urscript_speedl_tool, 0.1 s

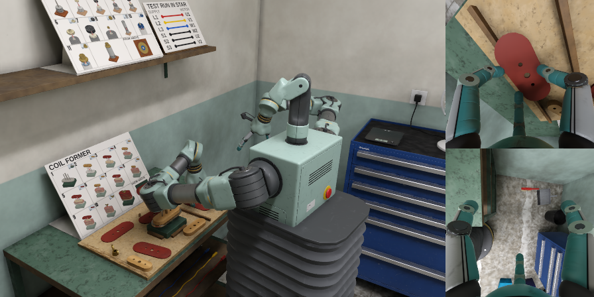R 151 672 1648, -21 91 36, 83 -2 55, 142, tips 0 -82 147, 71 41 147, -71 41 147. L -89 839 1442, 9 98 16, -52 18 -83, 60, tips 0 41 146, 31 -20 146, -30 -20 146. Camera 878, 1 39 92, 100 -1 0

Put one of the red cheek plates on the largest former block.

speedl(in_tool([0.000, 0.000, 0.000, 0.00, 0.00, 0.00]), a=5) # right
rq_move(0) # right
set_thumb([0.000, 0.000, 0.000]) # right
set_index([0.000, 0.000, 0.000]) # right
set_middle([0.000, 0.000, 0.000]) # right
speedl(in_tool([0.001, -0.012, -0.134, 0.01, -0.02, 0.05]), a=5) # left
rq_move(175) # left
set_thumb([0.000, 0.000, 0.000]) # left
set_index([0.000, 0.000, 0.000]) # left
set_middle([0.000, 0.000, 0.000]) # left
